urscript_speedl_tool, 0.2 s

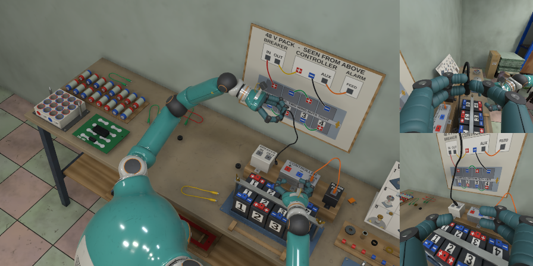R 408 1275 971, 11 25 96, 99 0 -11, 42, tips 0 -30 129, 12 29 130, -12 29 131. L 352 1062 1090, 86 23 -45, -46 0 -89, 3, tips 0 12 129, 12 -6 130, -12 -9 132. Base. Camera 1603, 4 73 68, 100 -5 0

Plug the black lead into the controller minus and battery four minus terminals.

speedl(in_tool([-0.006, -0.052, 0.013, -0.01, 0.03, 0.03]), a=5) # right
rq_move(170) # right
set_thumb([0.000, 0.000, 0.000]) # right
set_index([0.000, 0.000, 0.000]) # right
set_middle([0.000, 0.000, 0.000]) # right
speedl(in_tool([0.000, 0.000, 0.000, 0.00, 0.00, 0.00]), a=5) # left
rq_move(255) # left
set_thumb([0.000, 0.000, 0.000]) # left
set_index([0.000, 0.000, 0.000]) # left
set_middle([0.000, 0.000, 0.000]) # left
set_base([0.000, 0.000, 0.00])
